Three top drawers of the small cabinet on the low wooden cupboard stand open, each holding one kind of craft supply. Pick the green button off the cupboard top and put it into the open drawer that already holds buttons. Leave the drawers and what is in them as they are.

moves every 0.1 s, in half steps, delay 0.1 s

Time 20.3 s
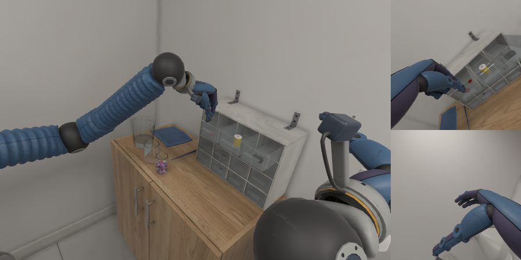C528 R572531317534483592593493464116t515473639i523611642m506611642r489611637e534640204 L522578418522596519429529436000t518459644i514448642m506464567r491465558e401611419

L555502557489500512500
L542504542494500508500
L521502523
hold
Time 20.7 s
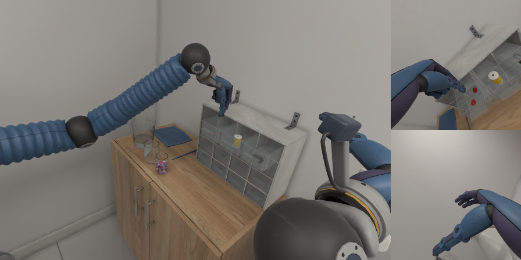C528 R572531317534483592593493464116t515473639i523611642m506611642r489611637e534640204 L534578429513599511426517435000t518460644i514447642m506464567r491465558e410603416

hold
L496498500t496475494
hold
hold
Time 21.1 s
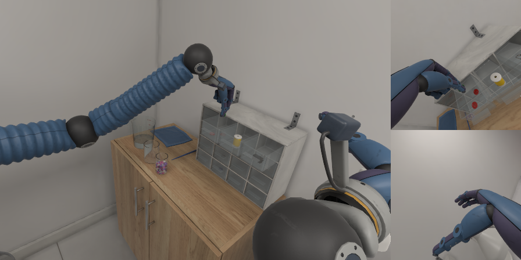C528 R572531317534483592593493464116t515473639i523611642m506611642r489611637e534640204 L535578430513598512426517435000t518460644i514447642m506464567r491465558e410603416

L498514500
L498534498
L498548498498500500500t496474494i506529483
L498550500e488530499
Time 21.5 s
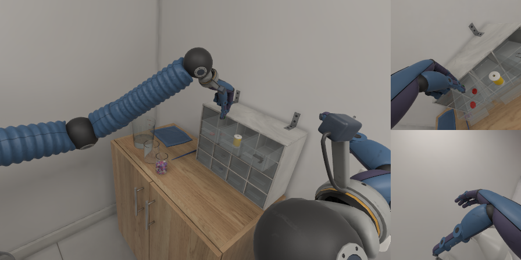C528 R572531316534483592593493464116t515473639i523611642m506611642r489611637e534640204 L535582430513598512426518435000t517460644i514448642m506464567r491465558e410606415

L498546500
L496540500
L496532500
L496526500
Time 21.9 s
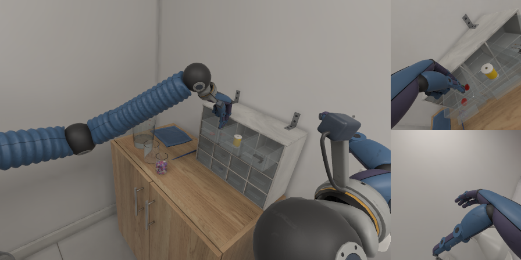C528 R572531317534483592593493464116t515473639i523611642m506611642r489611637e534640204 L535593430513599511426517435000t516460644i514447642m506464567r491465558e407612416

L498524500
L498518500t496481496i504523488
L496508500t499494499i502508497m500500499
L496500500t501500500i497500500m500500499
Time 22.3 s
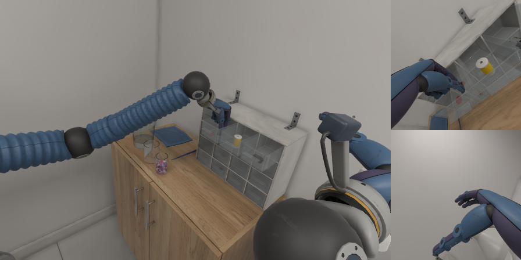C528 R572531317534483592593493464116t515473639i523611642m506611642r489611637e534640204 L535599430513599511426517435000t516460644i518447642m506464567r491465558e405615415

Lt504502501i490495501m501500500
Lt503501501
Li499500499
Lt500503500i499498499
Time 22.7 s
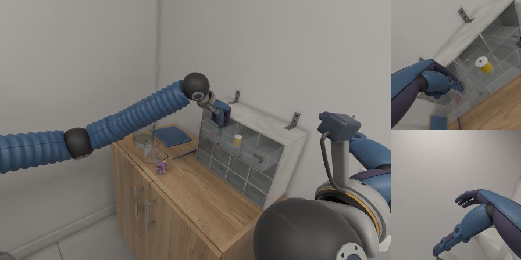C528 R572531317534483592593493464116t515473639i523611642m506611642r489611637e534640204 L535599430513599511426517435000t517462644i515445643m506464567r491465558e405616415

Li499498499
Lt499504500i499498499
Lt499505500i499500500m500500502r500502503
Lt498507501i501501501m500504505r500503507
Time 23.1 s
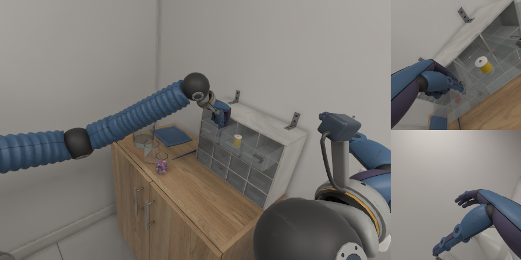C528 R572531317534483592593493464116t515473639i523611642m506611642r489611637e534640204 L535599430513599511426517435000t517464644i514443641m506464567r491465558e405616415

Lt498507500i501502501m500502509r500504508
Lt498505500i501503500m500501506r500501507
Lt498503499i500502500m500500505r500501505
Lt498502499m500500504
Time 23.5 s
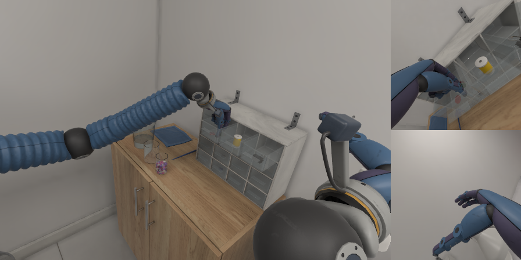C528 R572531317534483592593493464116t515473639i523611642m506611642r489611637e534640204 L535599430513599511426517435000t517470644i515444642m506467572r491469567e405616415

Lr500500501
hold
L496496500t499502500m500500504
L494496498
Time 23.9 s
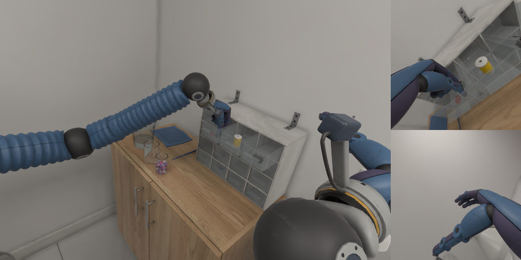C528 R572531317534483592593493464116t515473639i523611642m506611642r489611637e534640204 L535599430513599511426517435000t517470644i515444643m506467574r491468569e405616415

L490494494
L488492491t499501499
L488488493m500499503
L492474498m500499504r500500501
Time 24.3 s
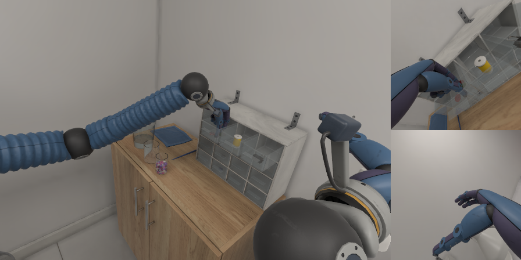C528 R572531317534483592593493464116t515473639i523611642m506611642r489611637e534640204 L534599429513599511426517435000t517470644i515444643m506468575r491468569e405616415

L496458500
L498440500
L496428498m500499503
L486416491502500498500t498504500m500499503e514454505
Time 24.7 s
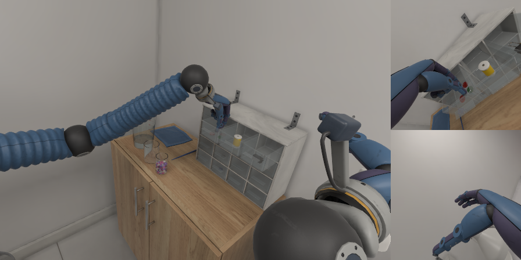C528 R572531317534483592593493464116t515473639i523611642m506611642r489611637e534640204 L534591428513599511426517435000t517468644i515444643m506468577r491468570e407612416

L475410483506500494500e506458508
L457414468511500488500t498507500i500498500m500499503e491476512
L442422453513500485500t498510500i500494500e479492515
L431432443515500483500t498512500i500491500
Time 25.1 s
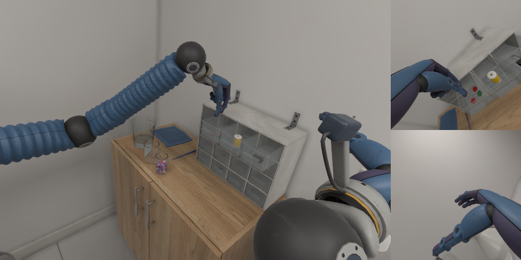C528 R572531317534483592593493464116t515473639i523611642m506611642r489611637e534640204 L529574425517597515427523435000t517471644i515443643m506468577r491468570e407604418

L429442439515500483500t498514500i500490500m500498503
L438456447513500485500t499514499i500489500
L452468460511500488500t499514499i500489500
L471482479t499513498i500489500
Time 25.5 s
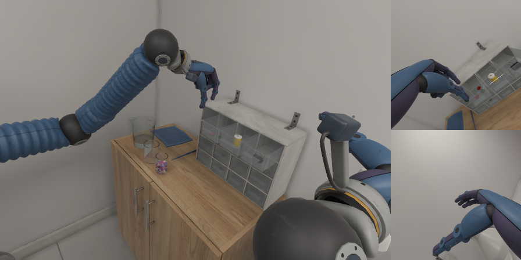C528 R572531316534483592593493464116t515473639i523611642m506611642r489611637e534640204 L516562413529592526431539439020t516484644i515432643m506467580r491468570e401605421

L488492491t499513498i500489500
L496498498500500500500t499512498i500489500
Lt499513498i500489500
L496496502t499512499i500489499
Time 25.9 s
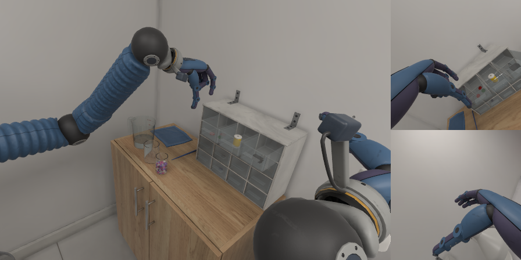C528 R572531317534483592593493464116t515473639i523611642m506611642r489611637e534640204 L513560410532591528432542440042t515498643i515417643m506466581r491468570e399605422

Lt500511501i500489500
Lt501506501i500489500
Lt500513498i500490500
Lt500513497i500490500
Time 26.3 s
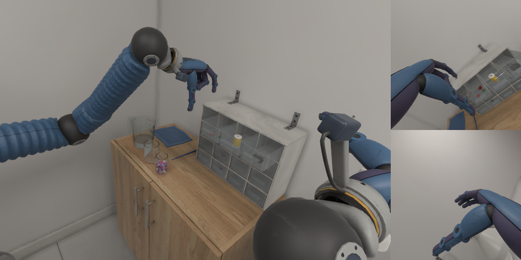C528 R572531317534483592593493464116t515473639i523611642m506611642r489611637e534640204 L513560410532591528432542440062t515511643i515403643m506466581r491468570e399605422

Lt500513496i500489500
hold
hold
hold
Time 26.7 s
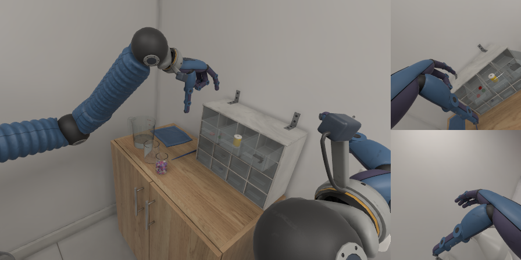C528 R572531317534483592593493464116t515473639i523611642m506611642r489611637e534640204 L513560410532591528432542440083t515525639i515389642m506466581r491468570e399605422

hold
hold
hold
hold
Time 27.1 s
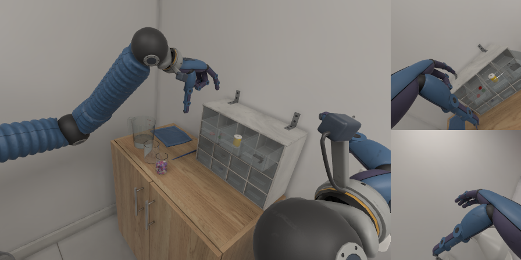C528 R572531317534483592593493464116t515473639i523611642m506611642r489611637e534640204 L513560410532591528432542440084t515527639i515389642m506466581r491468570e399605422

hold
hold
hold
hold
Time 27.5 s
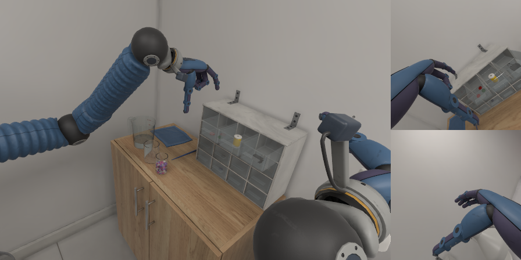C528 R572531317534483592593493464116t515473639i523611642m506611642r489611637e534640204 L513560410532591528432542440084t515527639i515389642m506466581r491468570e399605422

done
